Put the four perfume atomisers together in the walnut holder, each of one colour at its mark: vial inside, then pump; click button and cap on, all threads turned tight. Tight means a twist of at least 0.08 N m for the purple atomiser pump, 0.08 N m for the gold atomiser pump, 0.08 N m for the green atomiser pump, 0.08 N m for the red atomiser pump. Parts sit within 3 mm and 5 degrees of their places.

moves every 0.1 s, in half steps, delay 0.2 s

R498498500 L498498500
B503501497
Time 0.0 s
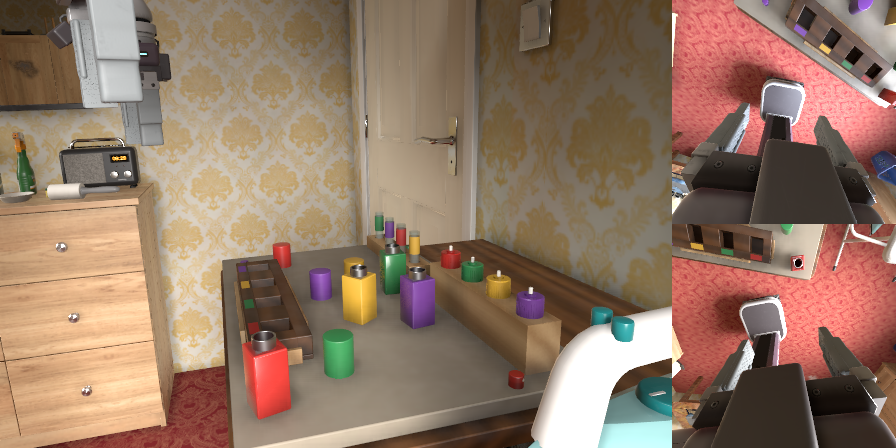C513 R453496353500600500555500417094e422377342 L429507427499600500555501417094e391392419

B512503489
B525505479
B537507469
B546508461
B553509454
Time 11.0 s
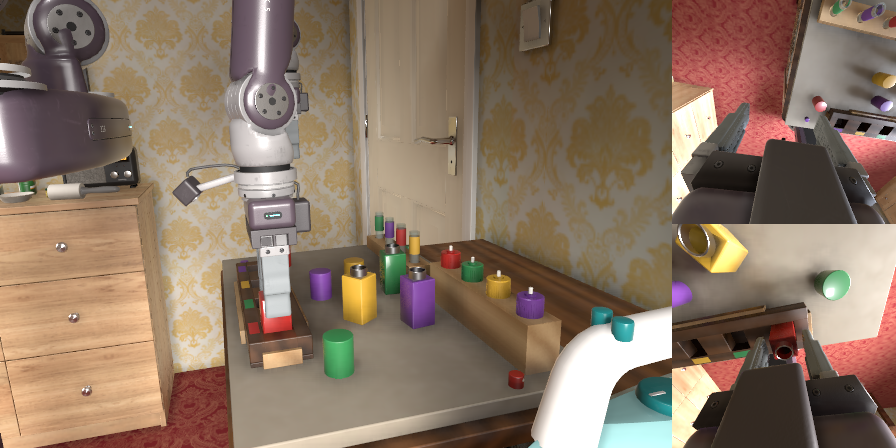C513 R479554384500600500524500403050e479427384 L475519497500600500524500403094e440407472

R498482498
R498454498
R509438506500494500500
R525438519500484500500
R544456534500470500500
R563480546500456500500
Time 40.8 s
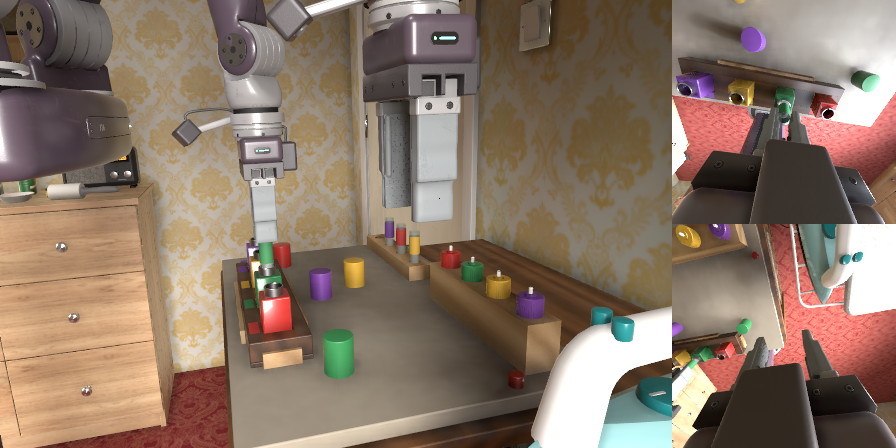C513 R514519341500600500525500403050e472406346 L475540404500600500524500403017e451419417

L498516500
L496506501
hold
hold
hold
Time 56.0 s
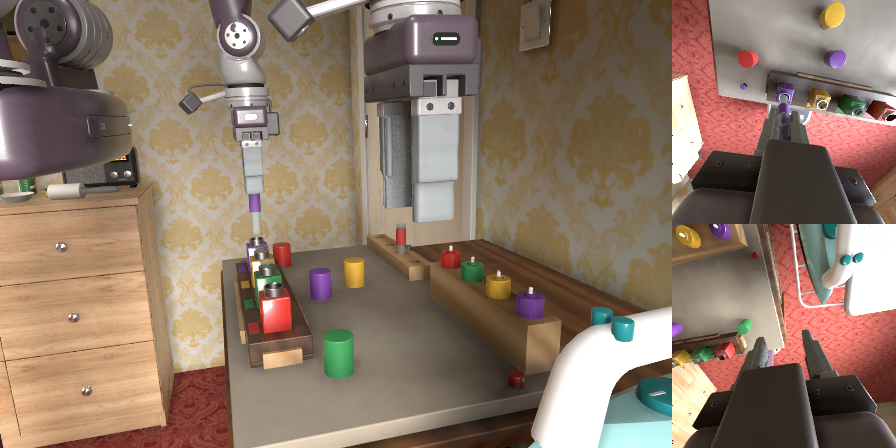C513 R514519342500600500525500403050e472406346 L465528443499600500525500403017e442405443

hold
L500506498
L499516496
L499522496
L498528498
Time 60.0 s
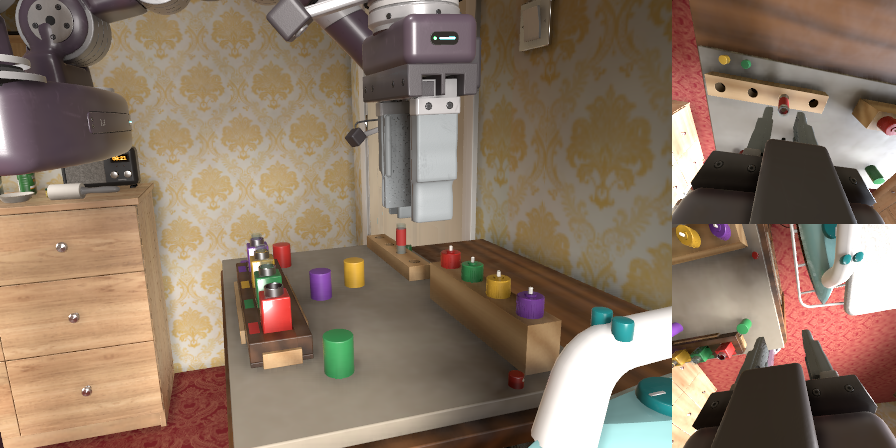C513 R514519341500600500525500403050e471406346 L527544461499600500524500403032e474443454

Re494510501 L498512500
L498524500
L498524500
L498516500
L496512501
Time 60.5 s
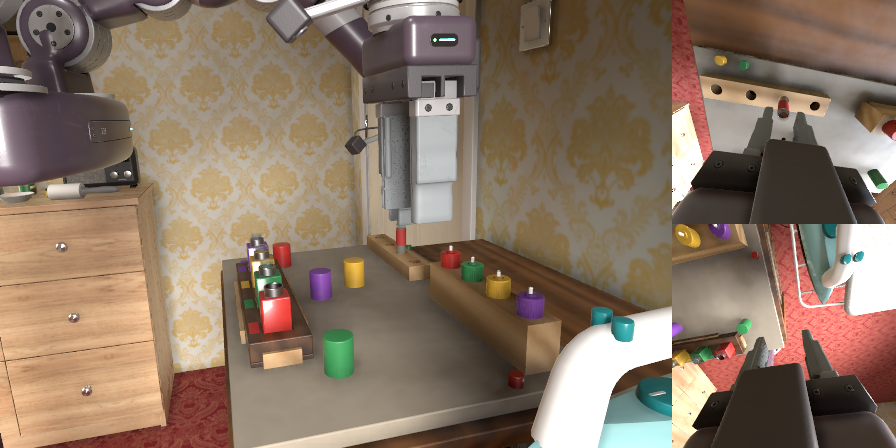C513 R514519341500600500525500403050e470407346 L527548461500600500524500403032e475446454

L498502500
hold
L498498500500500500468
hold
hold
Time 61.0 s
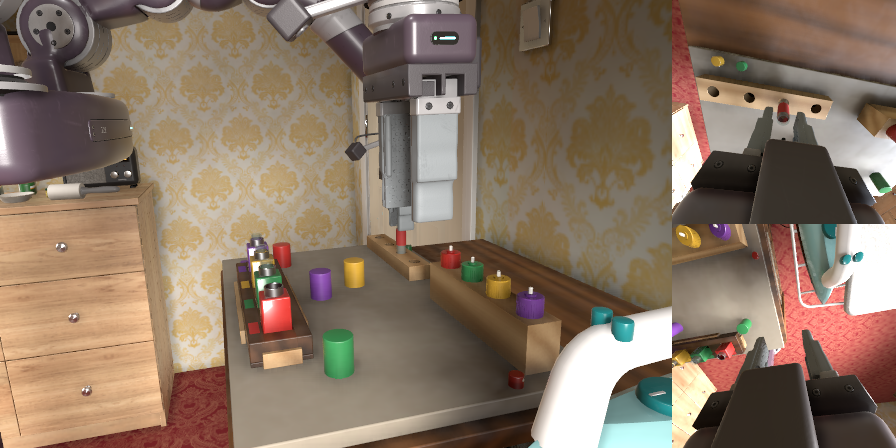C513 R514519341500600500525500403050e470407346 L527550461500600500524500403032e475447454

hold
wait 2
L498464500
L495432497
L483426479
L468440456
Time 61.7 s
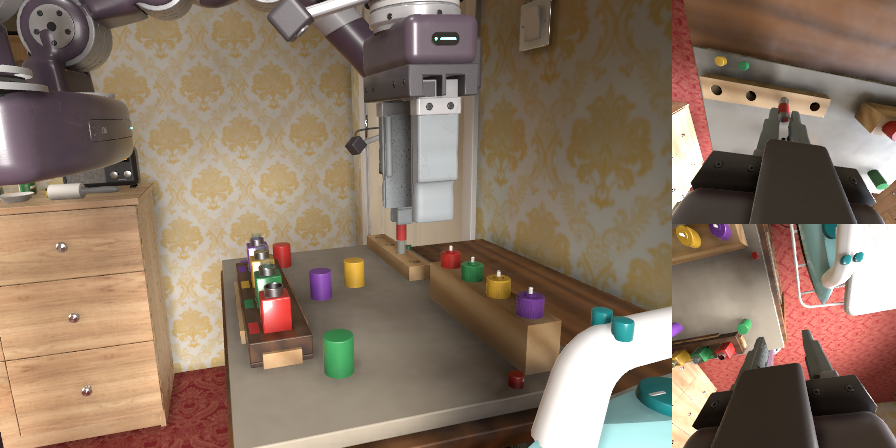C513 R514519342500600500525500403050e470407346 L528545461500600500524500403018e475445454

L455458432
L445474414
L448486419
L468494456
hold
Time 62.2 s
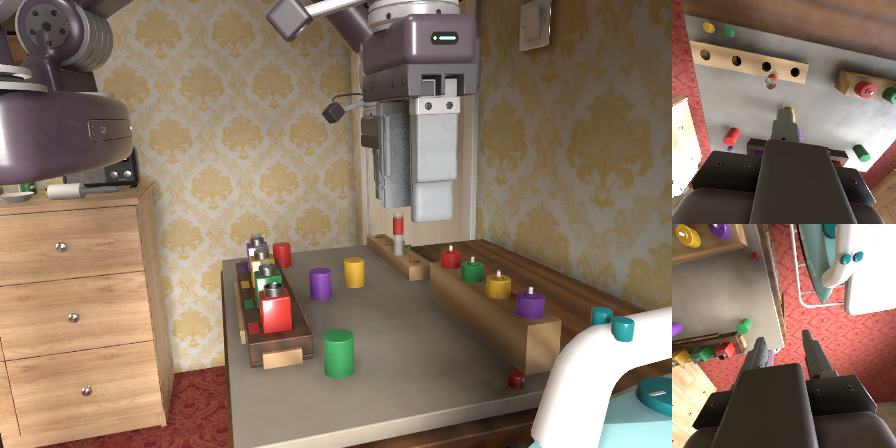C513 R514519341500600500525500403050e470407346 L516533443500600501524500403000e467427443

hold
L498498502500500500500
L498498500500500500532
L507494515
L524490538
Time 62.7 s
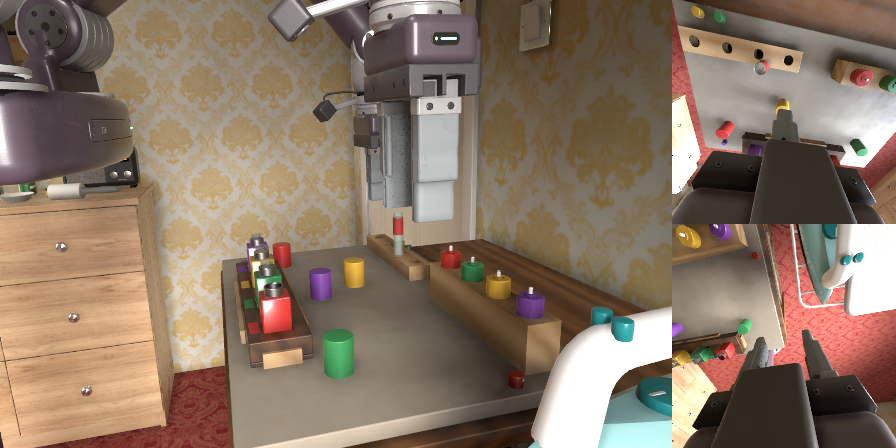C513 R514519342500600500525500403050e470407346 L515533442500600500524500403006e466426442

L539496557
L542508565
L534520552
L516530529500500498500
L504524509
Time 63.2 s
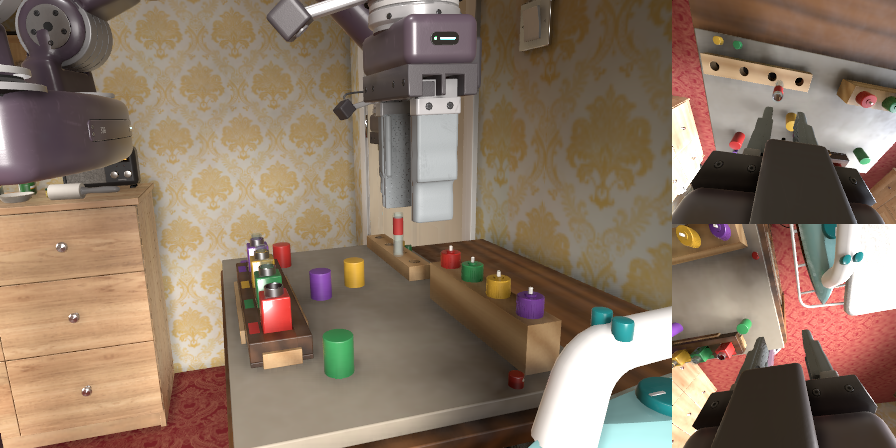C513 R514519342500600500525500403050e470407346 L524534454499600500524500403032e470431448

hold
L498500500
hold
hold
hold
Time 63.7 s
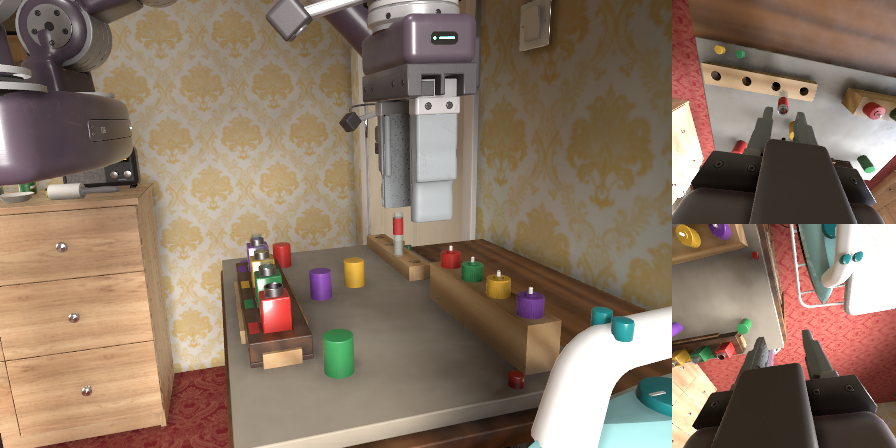C513 R514519341500600500525500403050e470407346 L525538456500600500524500403032e472436451

L498512500
L498526500
L496528501
L498518500
L498508500
hold
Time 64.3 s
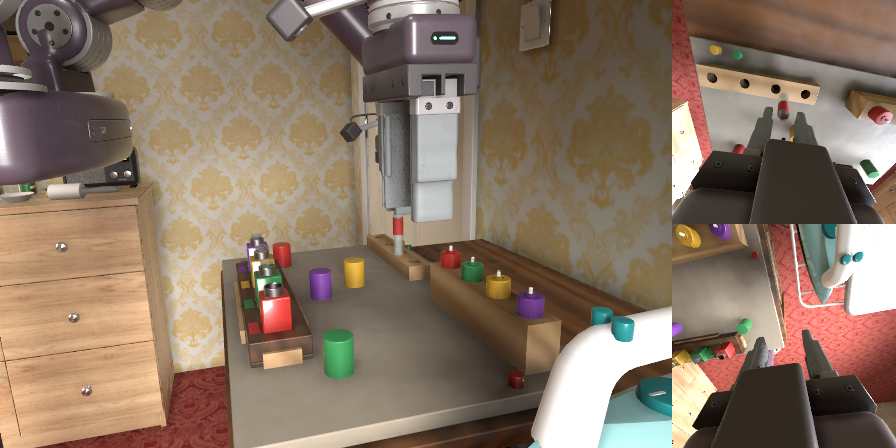C513 R514519341500600500525500403050e470407346 L525543456500600500524500403032e473440451

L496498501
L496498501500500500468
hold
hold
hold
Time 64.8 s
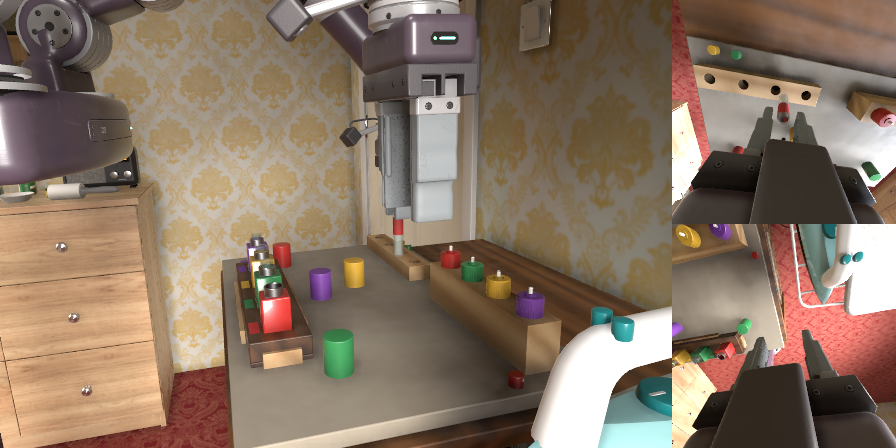C513 R514519341500600500525500403050e470407346 L525543456500600500524500403017e473440451

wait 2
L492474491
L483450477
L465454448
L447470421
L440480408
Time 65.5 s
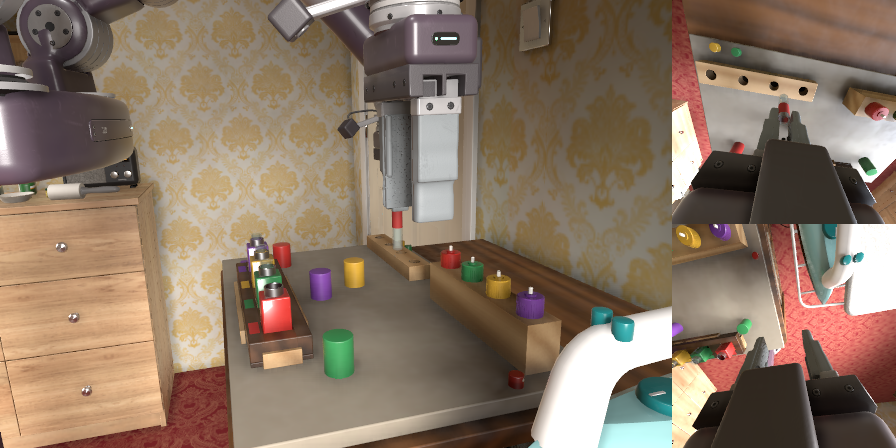C513 R514519342500600500525500403050e470407346 L523537452501600500524500403017e470432447

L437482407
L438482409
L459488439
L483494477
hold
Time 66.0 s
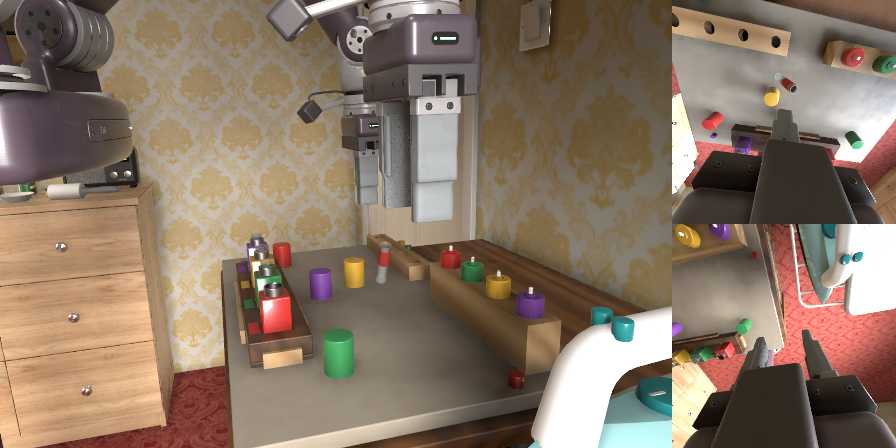C513 R514519341500600500525500403050e470407346 L509533431501600501524500403000e463423436

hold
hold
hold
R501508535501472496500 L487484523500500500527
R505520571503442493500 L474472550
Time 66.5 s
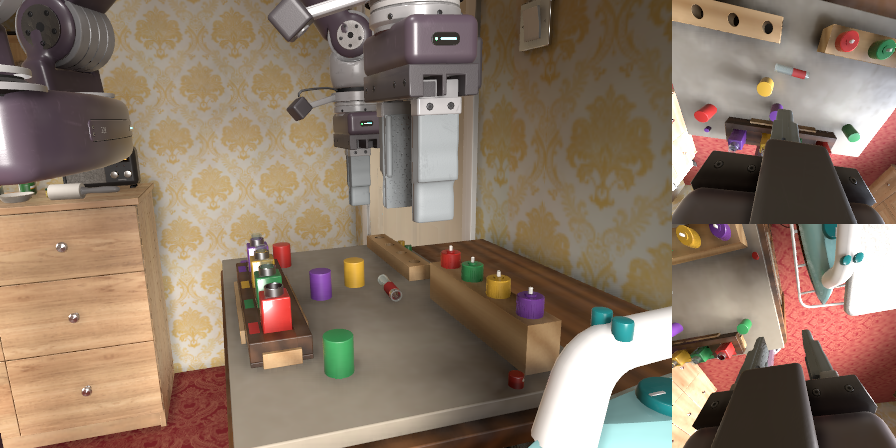C513 R514519342500600500525500403050e471407346 L507532428500600500524500403000e462422434

R506526597504424491500 L463474577
R506528607508416490500 L456482593
R505532611510412490500 L453484598
R505532609512412491500 L451484596
R503530610515412493500 L451482596
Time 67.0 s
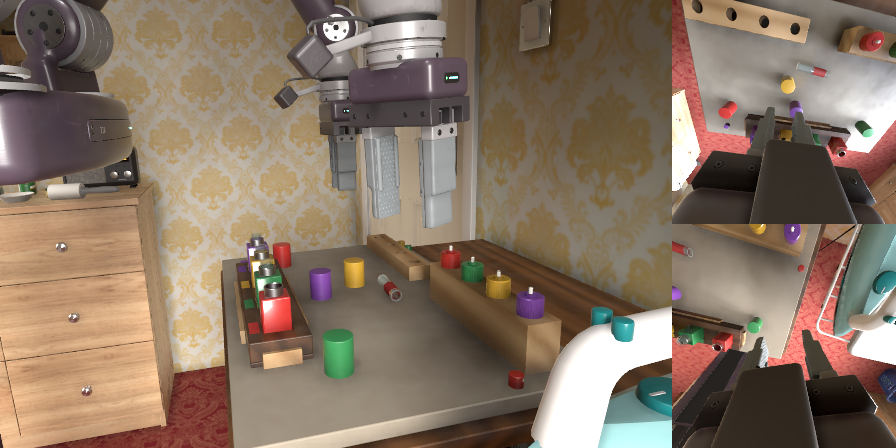C513 R515525359504600505569500428050e473410355 L501527442500600499524499403027e457415443

R503530610515412495481 L451482598
R502530606516418497500 L453484598
R501528602518432498500 L453484598
R501526602525460501500 L451484596
R501526604531486504500 L452484594504500501500
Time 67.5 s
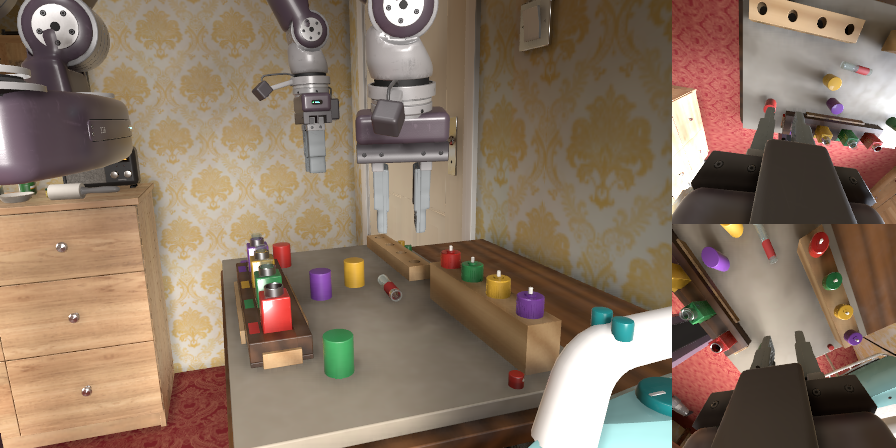C513 R517533388500598518600500499031e479420367 L488523468500600499524499403027e449409458

R503526602533498503500 L457486585
R504528595533500503500 L463486575
R504538577529500504500 L470488560
R504546556523500501500 L478492541
R501556533 L488496521
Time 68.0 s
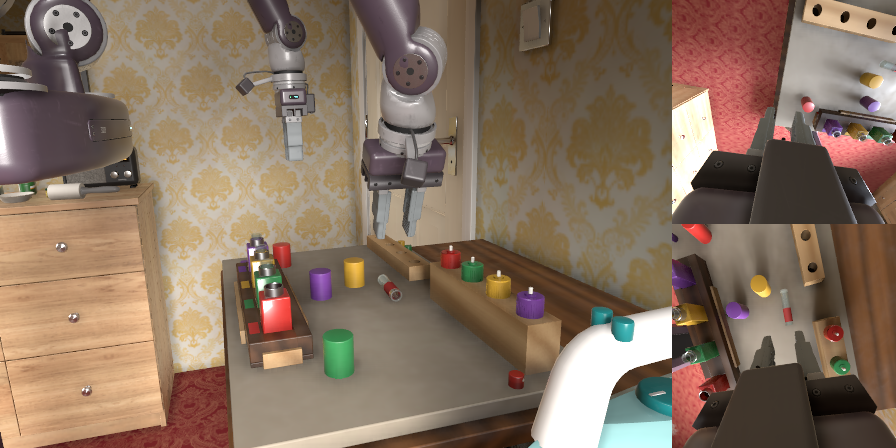C513 R518541415492591541599501517031e484434376 L477520491500600499524499403027e441407469

R499560515
R499554504
R500540498502502500500
R500522498 L498498498
hold
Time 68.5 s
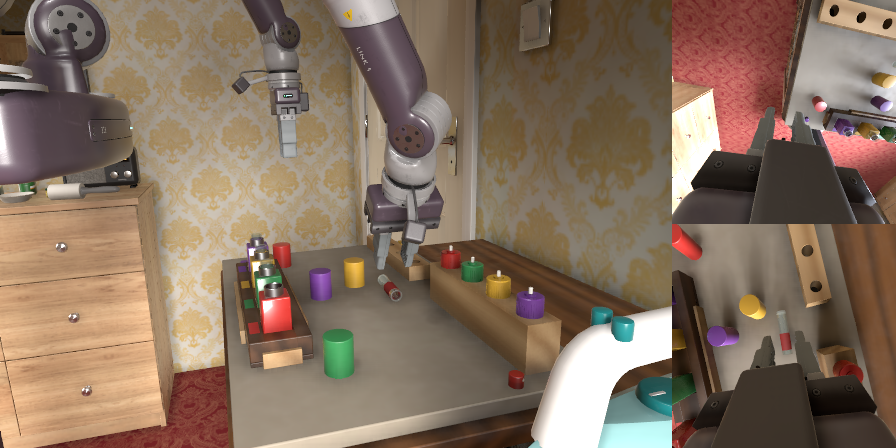C513 R519556423491587549598500517031e487449379 L475519497500600500524500403027e440407472

R498500498
hold
hold
hold
hold
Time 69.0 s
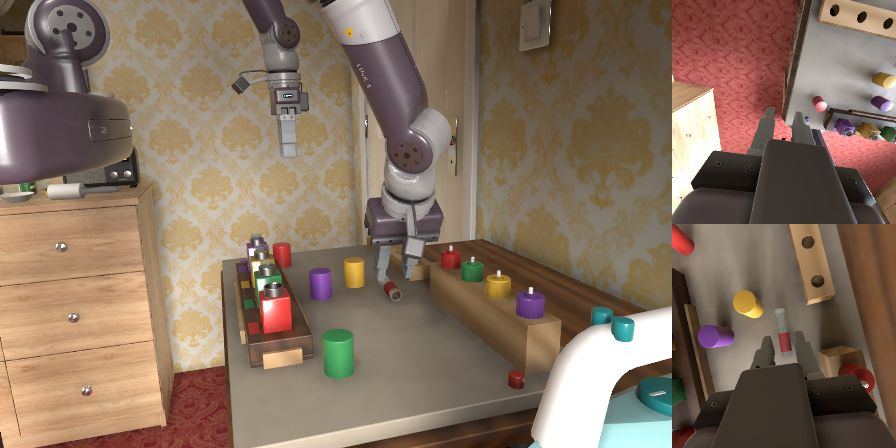C513 R519559423492587549599500517031e488452379 L475519497500600500524500403027e440407472

hold
L497496496
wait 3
R496506501
R493516504
R493522504
R496520501
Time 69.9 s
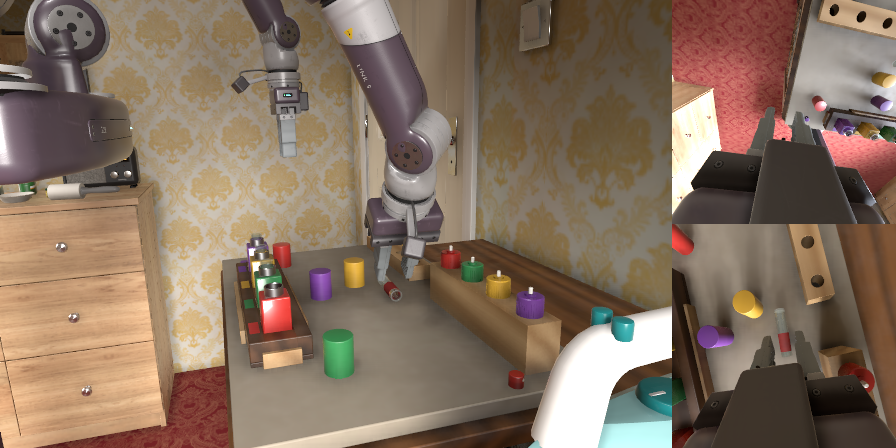C513 R518560423492587549599500517031e488453380 L475519497500600500524500403027e439406472

R498518498
R500516498
hold
hold
hold
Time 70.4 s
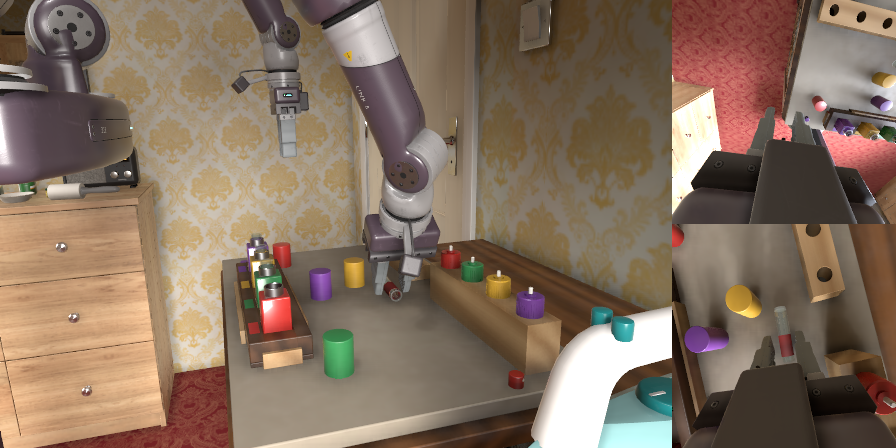C513 R518565424491587549599500517031e488457380 L475519497500600500524500403027e439406472

R498498498500500500469
hold
hold
hold
hold
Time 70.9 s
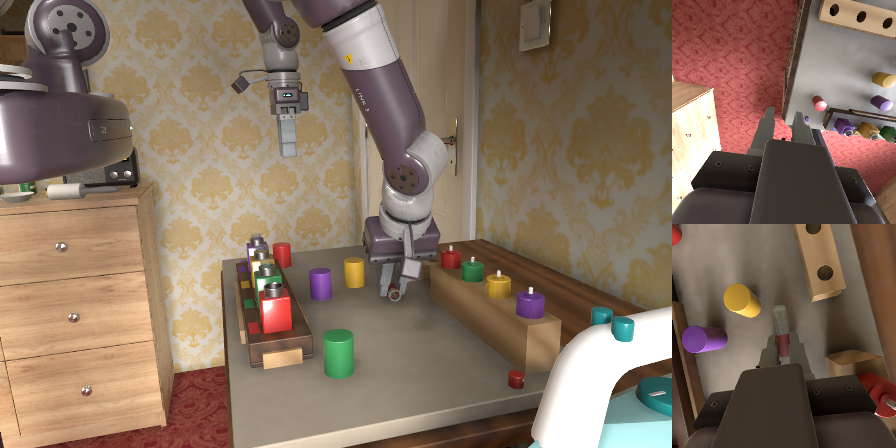C513 R518566424491587549599500517017e488458380 L475519497500600500524500403027e439406472

hold
R500466498
R500432498
R498418498500498500500
R496422499 L498498498
R495438497496500501500
R495458495490500500500
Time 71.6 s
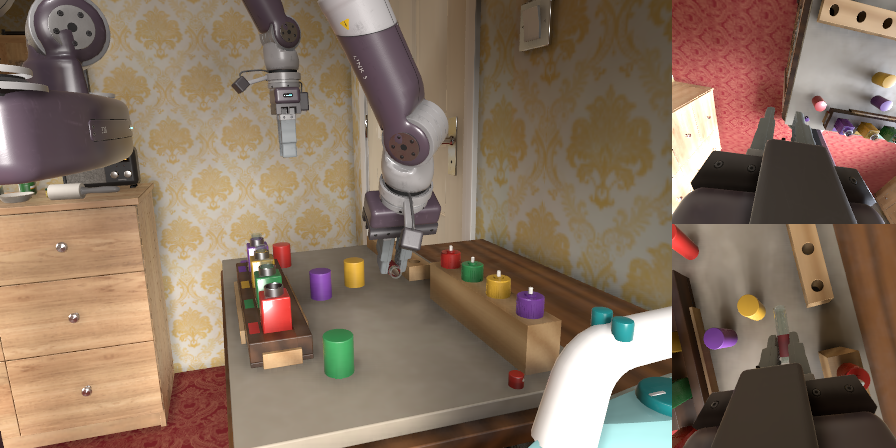C513 R518555424492587549599499517017e486448379 L475519497500600500524500403027e439406472

R492478493477498499500
R490492490466498495500
R487500488462496494500
R489502488463488491500
R489502488467464489500
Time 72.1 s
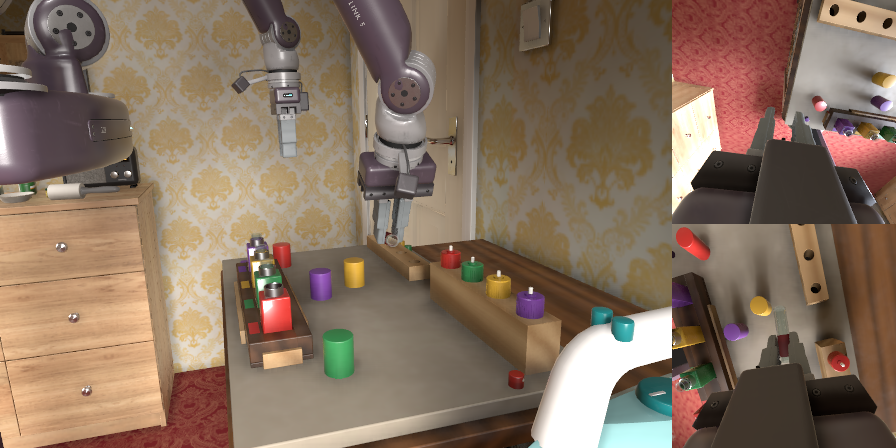C513 R517545422494594533598500518017e482436384 L475519497500600500524500403027e439407472

R492500489473440489500
R492498489477428488500
R492500489479426486500
R494498491480426482500
R495498495483426479500
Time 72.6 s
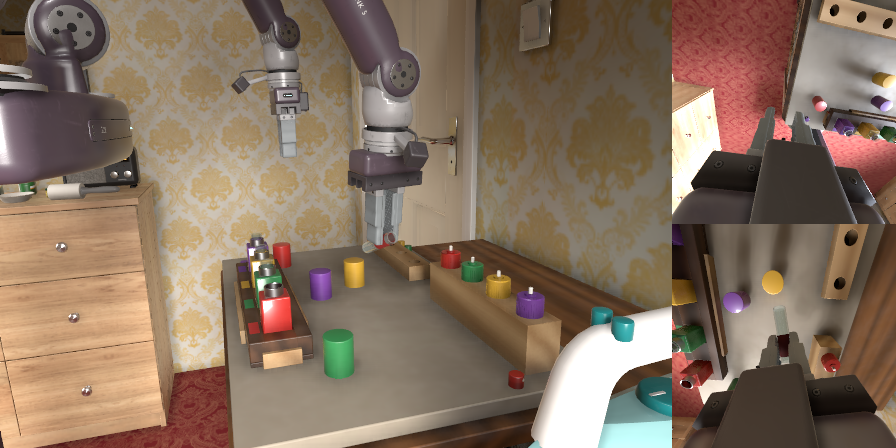C513 R514546420496600505580500560017e479435392 L475519497500600500524500403027e439407472

R495498497487424478500
R497498496489428478500
R501496496490442473500
R502496498493460467500
R502494498495478464500
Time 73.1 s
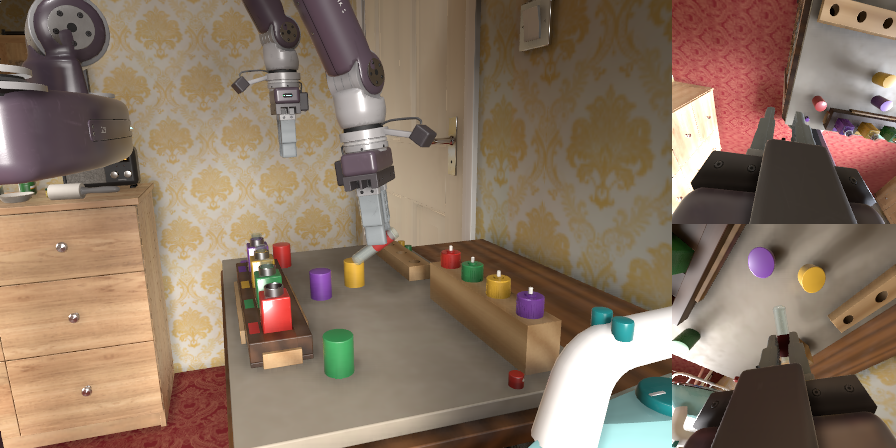C513 R514546419514599496529500596017e474433395 L475519497500600500524500403027e439407472

R504492497496494462500
R504492497496500460500
R504492499498502460500
R506492499498502460500
R505490497497500458500
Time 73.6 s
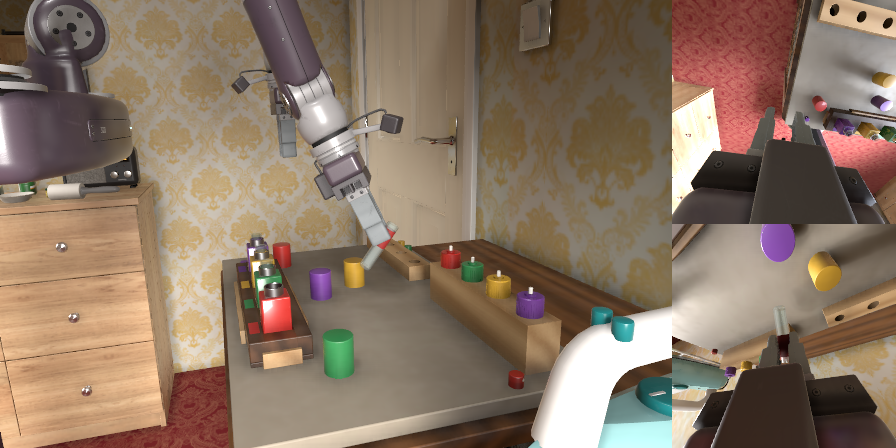C513 R514545419548588495510501600017e459437394 L474519497500600500524500403027e440407472

R504490497497500458500
R502490498498502460500
R501494496498502460500
R502498498498500462500e486544519
R500514498499500476500
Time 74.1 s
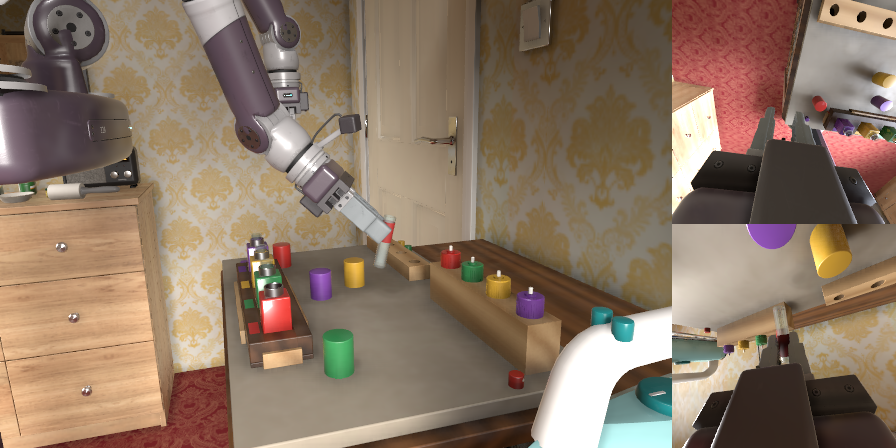C513 R515543419573568492510501599017e451446394 L475519497500600500524500403027e440407472

R497534496498500490500
R499540496499500496500
R497538496
R497522496
hold
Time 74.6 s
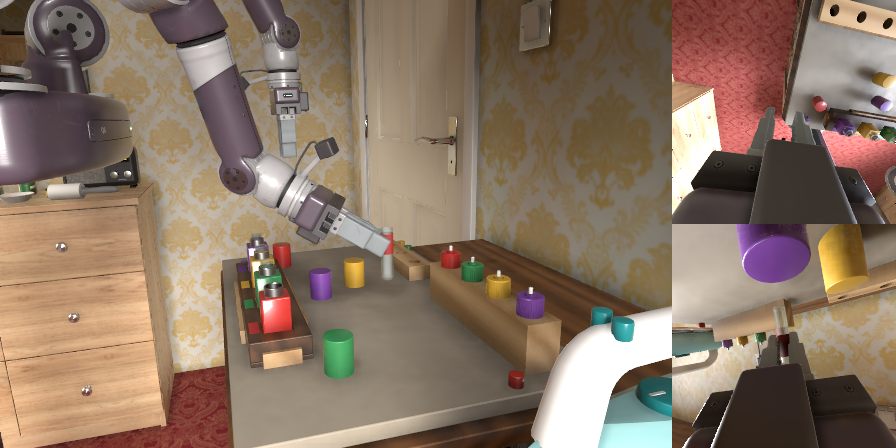C513 R516550419585552491511501599017e450459398 L475519497500600500524500403027e439407472

hold
hold
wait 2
R499498496
hold
hold
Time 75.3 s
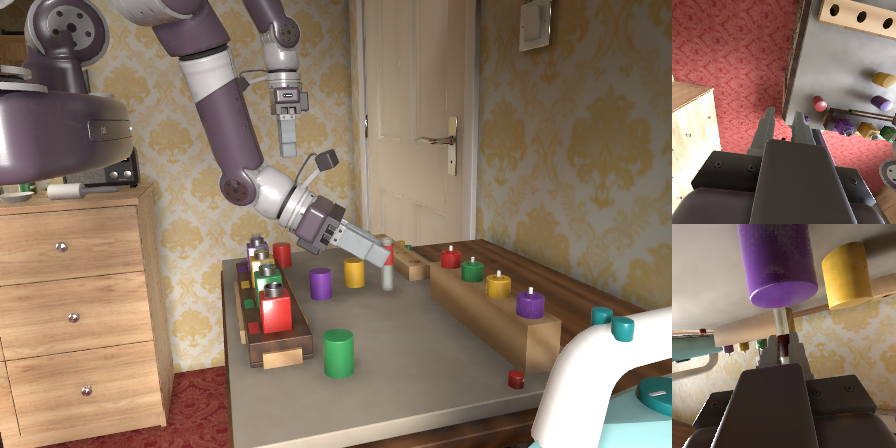C513 R516552418585552491510501599017e450460398 L475519497500600500524500403027e439407472

hold
R498510500
R498518500
R498512498
R498502498
hold
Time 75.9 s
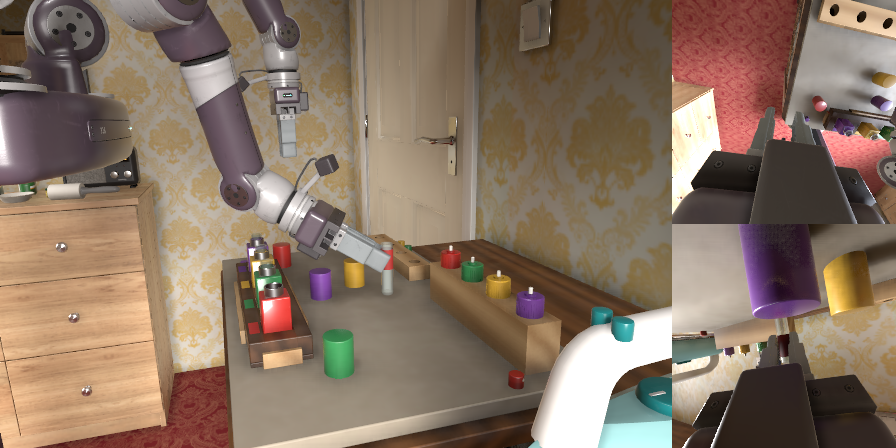C513 R516554419585552491511501599017e451462399 L475519497500600500524500403027e439407472

hold
R498502498
R498506498
R500504498
hold
hold
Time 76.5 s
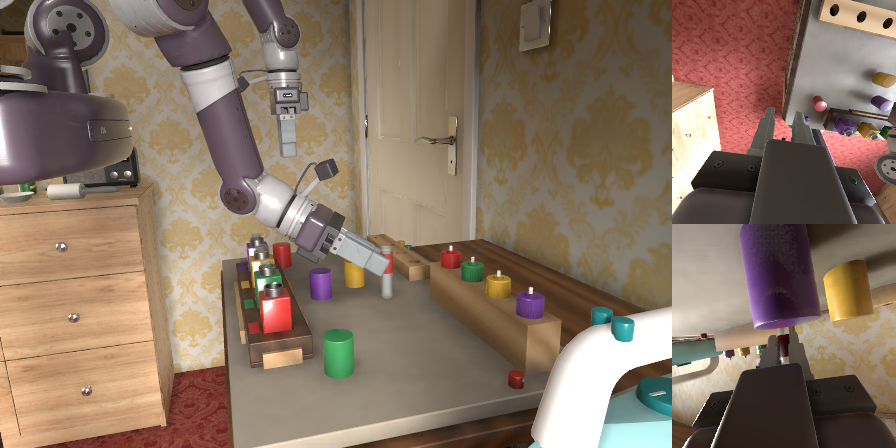C513 R516556419585552491510501599017e451463399 L475519497500600500524500403027e439407472

hold
R498502498
hold
R500502498
hold
hold
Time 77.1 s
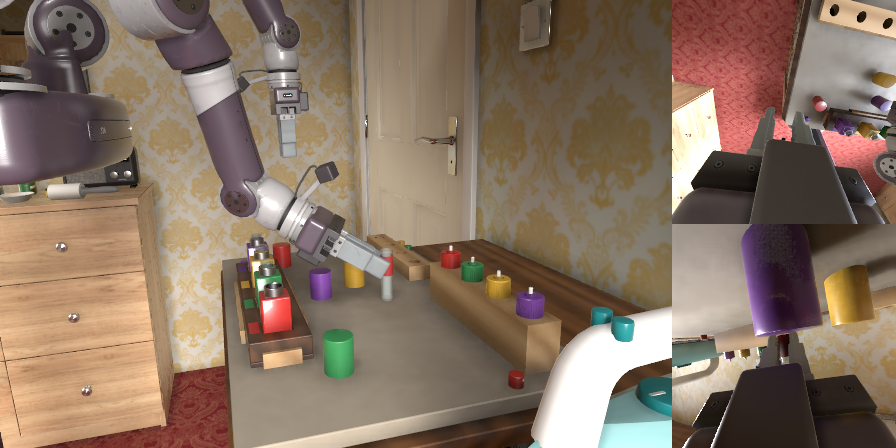C513 R516556419585552491510501599017e451464399 L475519497500600500524500403027e439407472

R499502496
R499504496
hold
hold
hold
R499502496
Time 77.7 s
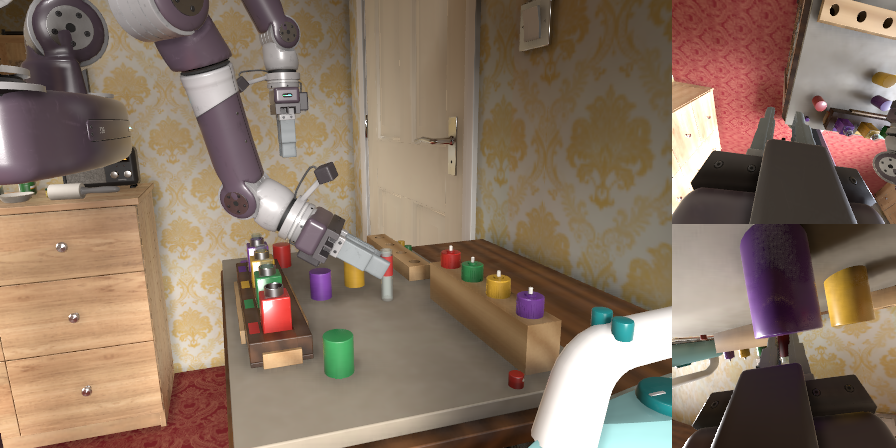C513 R516556419585552491510501599017e451464399 L474519497500600500524500403027e440407472

R499500496
hold
hold
R497500496500500500510
R498500498500500500506
R500498498
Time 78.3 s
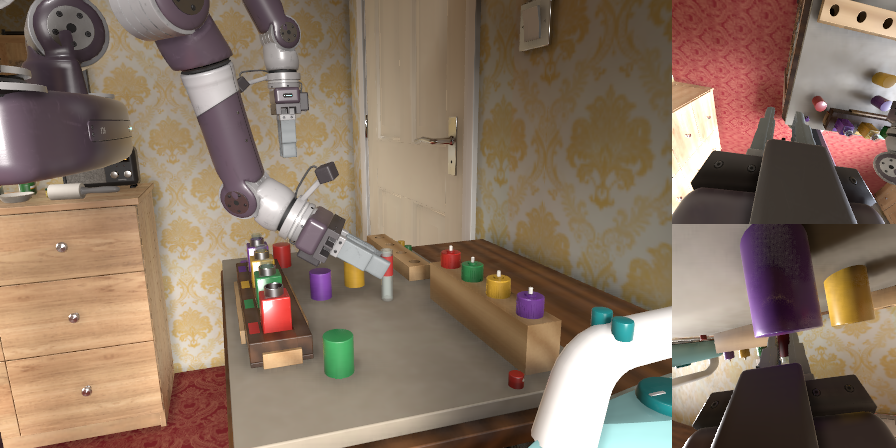C513 R516556419585552491510500599024e451464399 L475519497500600500524500403027e440407472

hold
R500498498500500500509
hold
hold
hold
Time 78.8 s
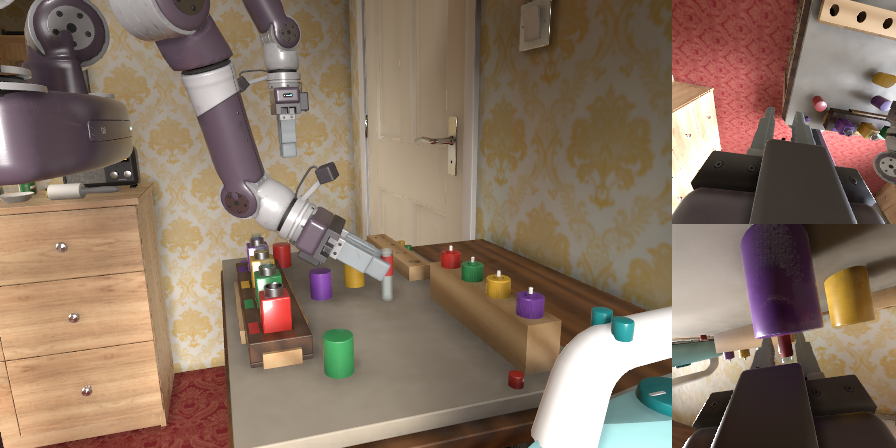C513 R516556419585552491510501599032e451464399 L475519497500600500524500403027e439407472

R497466496
R497434496
R498422498
R500428498
R502442498500502502500
R502460498501502504500
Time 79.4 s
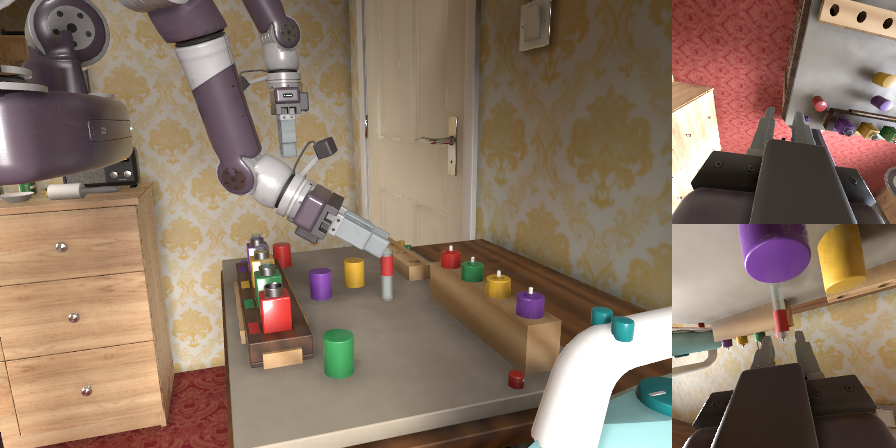C513 R515544419585552492510500600032e449451396 L474519497500600500524500403027e439407472

R500480498501500516500
R497494496502500530500
R497502496504500536500
R495504497504502538500
R495504497502500538500
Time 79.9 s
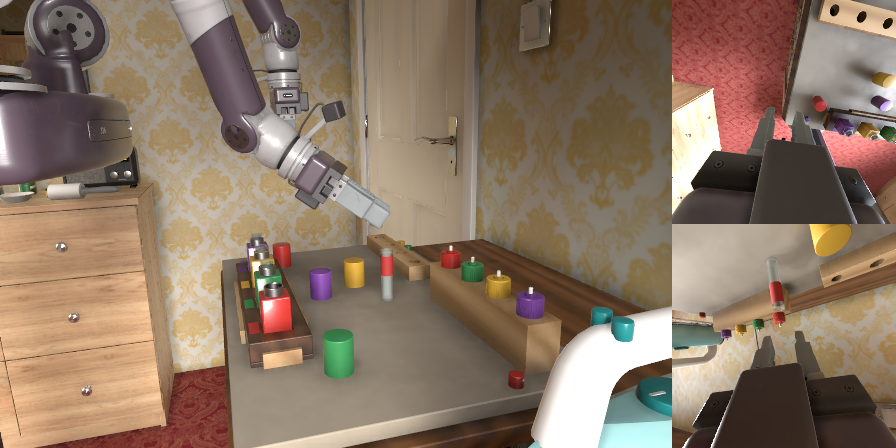C513 R515537419576565492510500600032e451440393 L475519497500600500524500403027e440407472

R493504497502500538500
R493506495504500540500
R493504495504500540500
R493504497504500538500
R493504497504502538500
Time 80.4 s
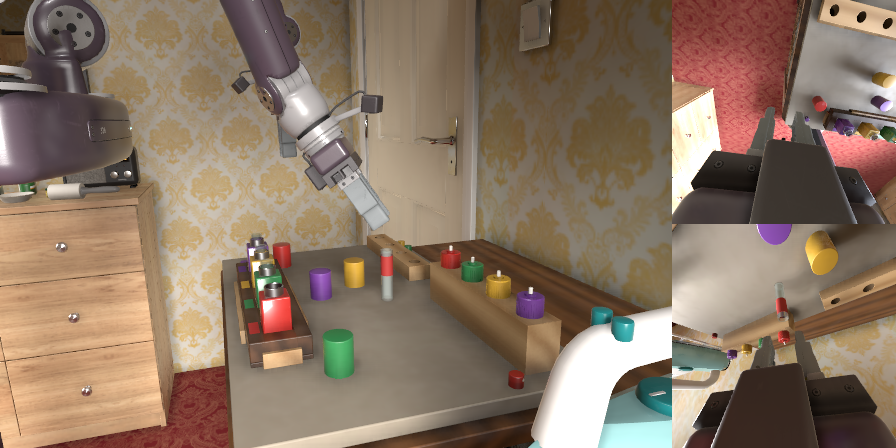C513 R514539419551586494510501599032e458432393 L475519497500600500524500403027e439407472

R493504495505512536500
R493502495505528532500
R495500495507554523500
R497500495507576515500
R497500495506588511500
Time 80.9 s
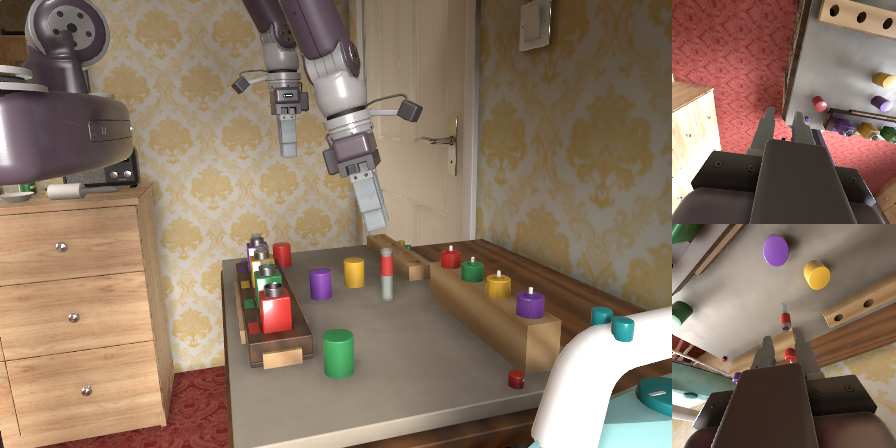C513 R513539419519598495525500597032e472427395 L475519497500600500524500403027e439407472

R497500496506590509500
R500500498508590507500
R502498498509590506500
R502498498511590504500
R502498500511588502500
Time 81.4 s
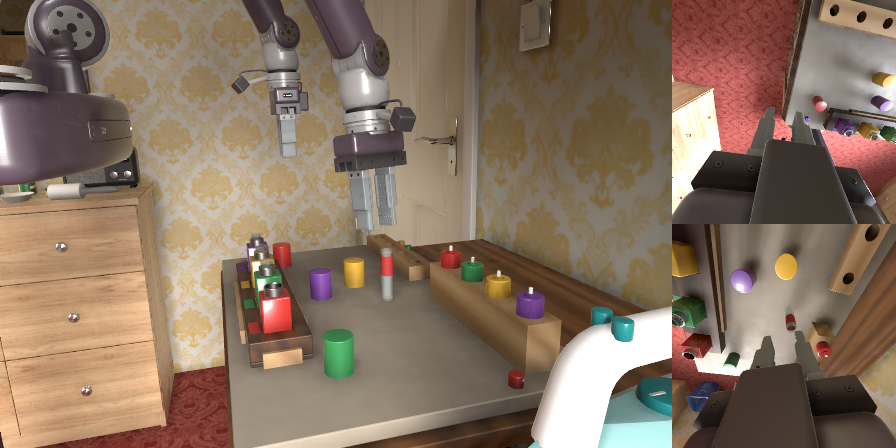C513 R513540418504600492588500547032e476430394 L475519497500600500524500403027e439407472

R502500500510582500500
R506500499510572500500
R510508498506544501500
R509516496
R505512497
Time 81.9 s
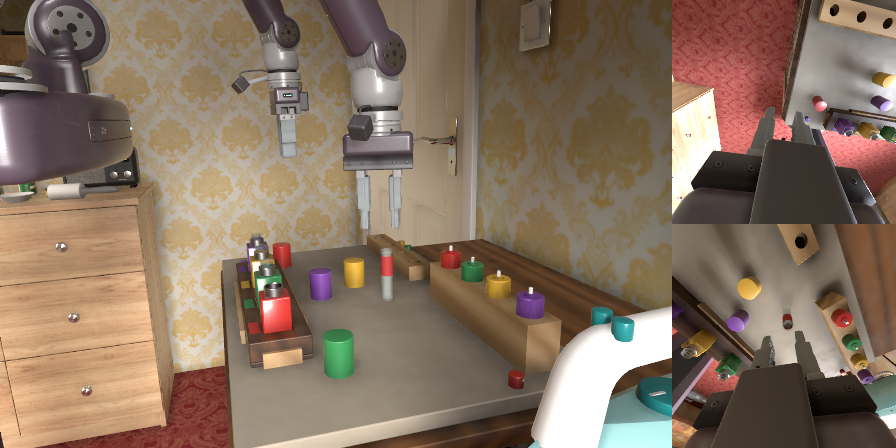C513 R515540419500600500597500475032e478431392 L475519497500600500524500403027e439407472

hold
hold
hold
hold
R500520502
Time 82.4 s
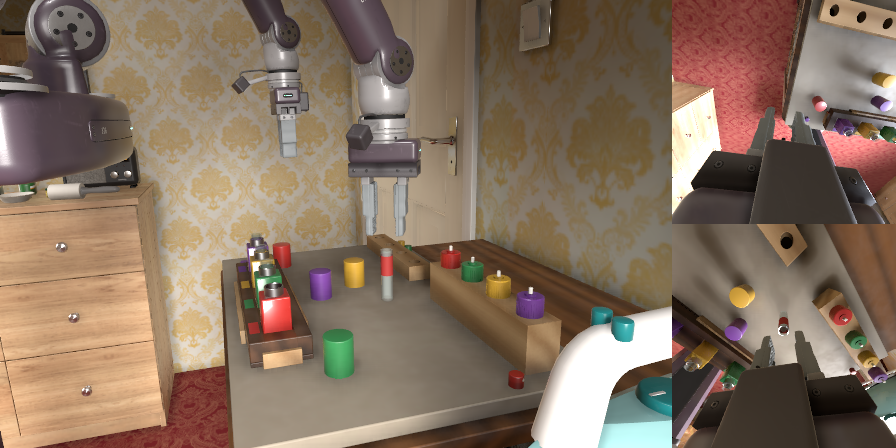C513 R516542418499600500596501473032e479433392 L475519497500600500524500403027e439407472

R499538506
R499540504
R498530500
R498514498
hold
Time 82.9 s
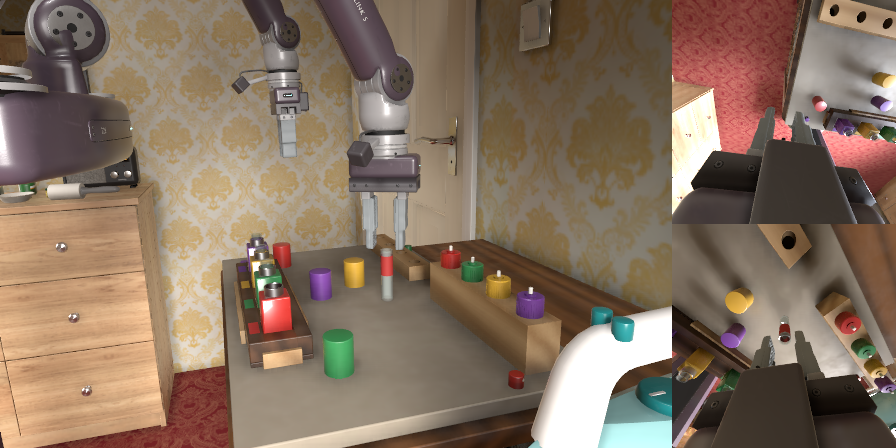C513 R516549420499600500596501473032e480438394 L475519497500600500524500403027e439407472

hold
R500500498500500498468
R500500498
hold
hold
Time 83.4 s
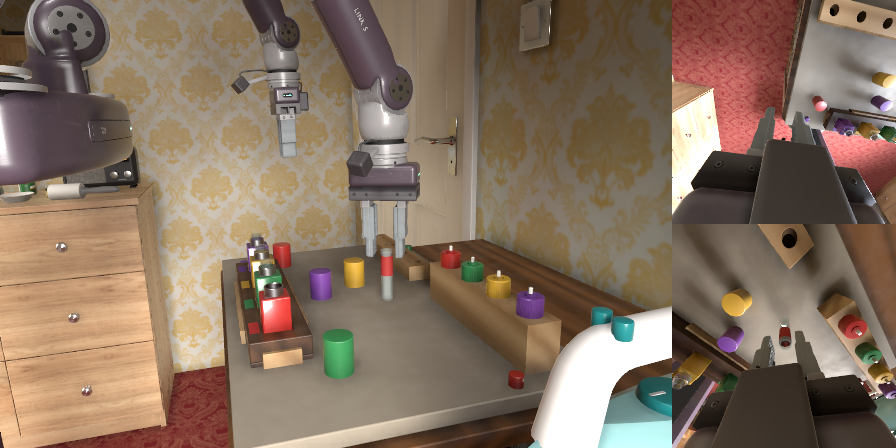C513 R516551420500600500596500473030e480439394 L475519497500600500524500403027e439407472

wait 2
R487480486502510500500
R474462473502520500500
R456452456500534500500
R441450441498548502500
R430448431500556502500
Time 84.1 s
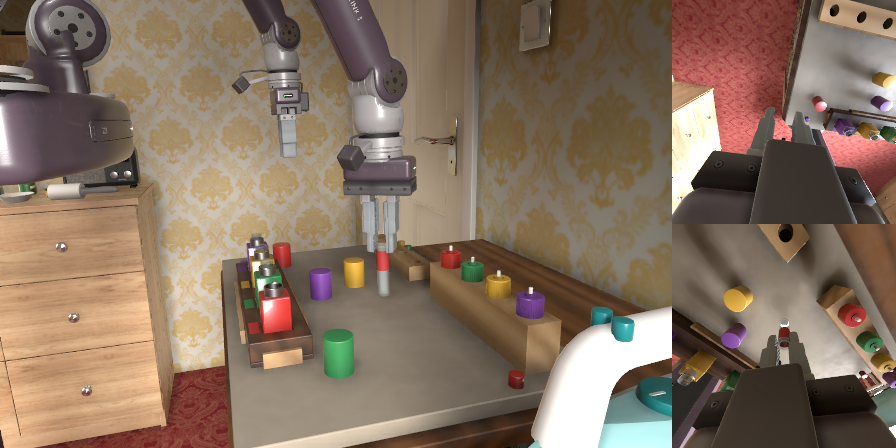C513 R512546416501600501593499463017e477431391 L475519497500600500524500403027e439407472

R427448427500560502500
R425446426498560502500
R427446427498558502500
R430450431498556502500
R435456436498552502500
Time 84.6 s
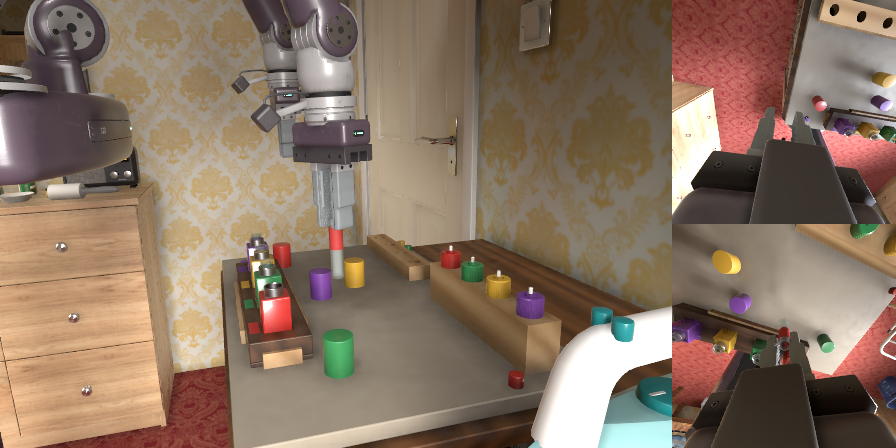C513 R496534400501600501566500425017e467415382 L475519497500600500524500403027e439407472

R446472446498544502500
R456490458498536502500
R474514473498522502500
R489528488
R497522496
